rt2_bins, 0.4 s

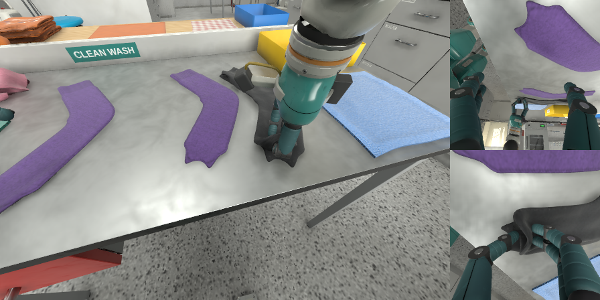R 351 -167 824, 15 -9 -98, 87 -45 18, 20, tips 0 -19 146, 12 19 147, -12 19 147. L 362 240 902, 0 -58 -81, 100 0 0, 126, tips 0 75 145, 12 -74 147, -12 -74 147. Base. Head -15 50. Camera 183 -20 1034, 62 -17 -77, -26 -97 0

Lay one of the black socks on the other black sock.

0 128 127 126 128 128 128 243 128 133 128 128 124 128 128 124 128 128 128 128 128 128 128 0 128 128 128 128 128 128 128 128 128 128 128 128 128 128
